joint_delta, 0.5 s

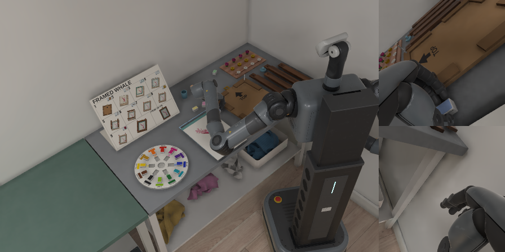R joints -43 21 -41 135 -43 -67 63, 291 -171 729, 1 1 -100, 92 -39 1, 96, tips 17 -13 122, 29 106 123, 6 107 125, -18 107 121. L joints -13 54 18 112 87 -80 -51, 431 420 823, 0 0 -100, -55 84 0, 24, tips 17 -26 123, 25 -66 125, 6 -66 125, -13 -40 67. Torso joints 600. Base. Camera -1047 619 2252, 69 -1 -72, -12 -99 -10

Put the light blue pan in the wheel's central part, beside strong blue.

Rt500500500r500500500 L500499498499499501497479t500497500i500506500m500505500r500500500 B500500500
